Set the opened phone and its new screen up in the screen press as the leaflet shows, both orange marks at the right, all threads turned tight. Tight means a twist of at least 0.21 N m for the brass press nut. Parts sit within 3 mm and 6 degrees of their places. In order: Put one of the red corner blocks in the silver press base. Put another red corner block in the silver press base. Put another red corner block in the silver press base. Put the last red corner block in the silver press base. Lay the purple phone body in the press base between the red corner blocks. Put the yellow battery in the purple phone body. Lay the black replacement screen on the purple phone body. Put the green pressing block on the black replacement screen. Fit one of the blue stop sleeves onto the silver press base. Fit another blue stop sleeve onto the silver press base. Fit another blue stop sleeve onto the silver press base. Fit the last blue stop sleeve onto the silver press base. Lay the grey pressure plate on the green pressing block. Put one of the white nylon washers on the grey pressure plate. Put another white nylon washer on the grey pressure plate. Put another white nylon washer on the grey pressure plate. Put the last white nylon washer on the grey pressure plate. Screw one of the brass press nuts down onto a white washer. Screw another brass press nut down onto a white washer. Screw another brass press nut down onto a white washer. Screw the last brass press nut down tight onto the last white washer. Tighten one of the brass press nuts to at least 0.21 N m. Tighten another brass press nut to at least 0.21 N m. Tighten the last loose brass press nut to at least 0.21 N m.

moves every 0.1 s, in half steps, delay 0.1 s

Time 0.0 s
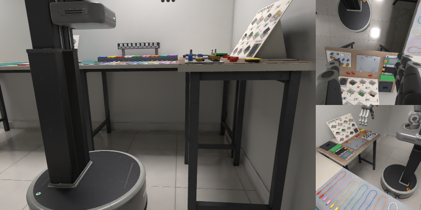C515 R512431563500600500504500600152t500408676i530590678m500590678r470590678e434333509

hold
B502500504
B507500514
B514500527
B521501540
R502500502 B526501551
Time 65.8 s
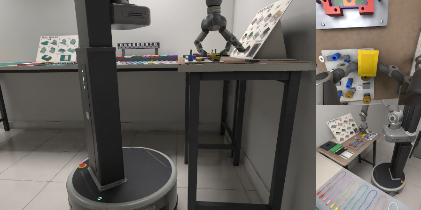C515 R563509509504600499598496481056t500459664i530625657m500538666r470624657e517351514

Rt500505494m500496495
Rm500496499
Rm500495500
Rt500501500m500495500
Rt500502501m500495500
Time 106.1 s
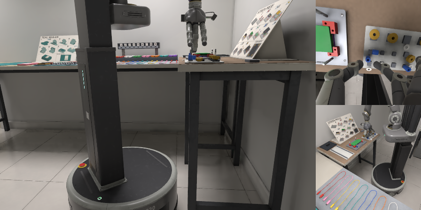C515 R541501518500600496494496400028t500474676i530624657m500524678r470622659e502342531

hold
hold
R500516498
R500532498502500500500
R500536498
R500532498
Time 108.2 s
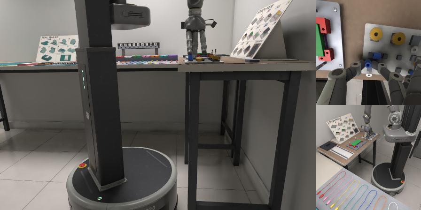C515 R541509518500600497495497400013t500480676i530622659m500516678r470617664e510347529

R500476502i500492506r500496503
R501462518i500492506r500498501
R501452546500502500500i500492505r500498501
R502450574i500492505r500496502
R503456590498502500500i500492505r500495503
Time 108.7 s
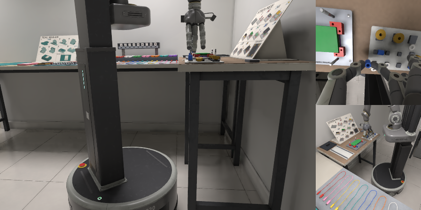C515 R542500525500600497493497400012t500480676i530609669m500515678r470609669e502342533

R505464594500502500500i500492505r500494504
R503472592500502502500i500492504r500494503
R502488572500502502500i500493503r500496502
R502512542i500495502
R501520516i500496502r500497501
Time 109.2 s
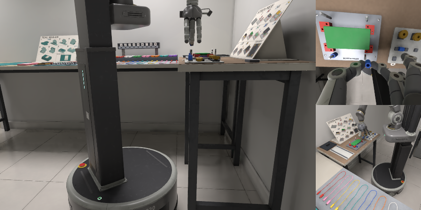C515 R542493548499600496492496400012t500480676i530597675m500515678r470601674e491340543

hold
hold
Rr500496501
hold
hold
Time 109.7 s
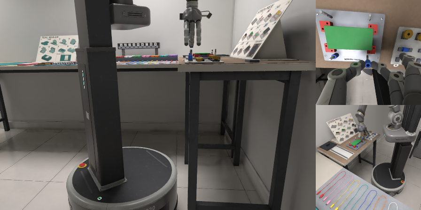C515 R542495548499600496492496400012t500480676i530594676m500515678r470596676e493341545

R500500500
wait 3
R500502502498500500500
R500504502496500500500
R502504502494500500500
R500502500494500502500
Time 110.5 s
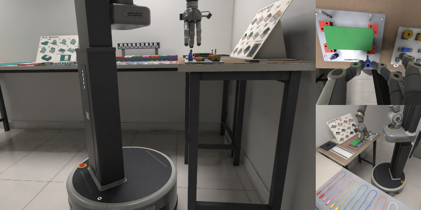C515 R542496549499600495492495400012t500480676i530594676m500515678r470594676e493341546

R500502500496500502500
R500504502496500500500
R500508500498500500500
R500510500
R500510500
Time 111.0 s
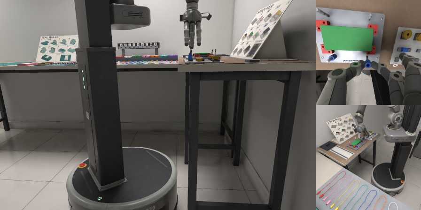C515 R542497549499600491492491401012t500480676i530594676m500515678r470594676e494343550

R500510500
R500510500
R500510500
R500508500
R500508500
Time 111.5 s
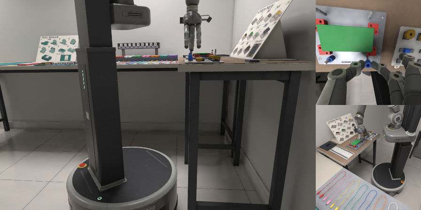C515 R542500549499600491492491401012t500480676i530594676m500515678r470594676e497344551

R500510500
R500510500
R500510500
R500510500
R500510500
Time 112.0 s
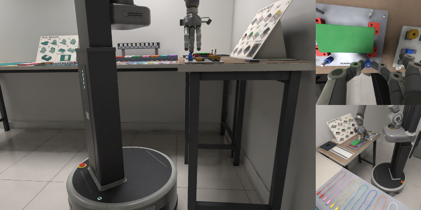C515 R542503549499600491492491401012t500480676i530594676m500515678r470594676e499345552

R500510500
R500510500
R500510500
R500508500
R500508500
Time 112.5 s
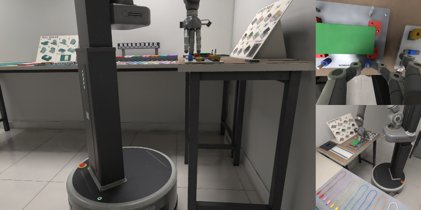C515 R542506549499600491492491401012t500480676i530594676m500515678r470594676e501347553

R500510500
R500508500
R500504500
hold
hold
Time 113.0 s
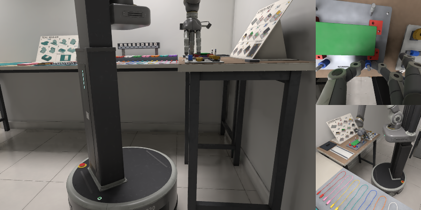C515 R542508549499600491492491401012t500480675i530594677m500516678r470594676e503348554

R500500500t500504499m500494498
R500498500t500499500m500499500
Rt500498500m500501500
R500492500t500497500m500502500
R500476500t500497500m500504500
R500456496t500495500i500509496m500507500r500509496
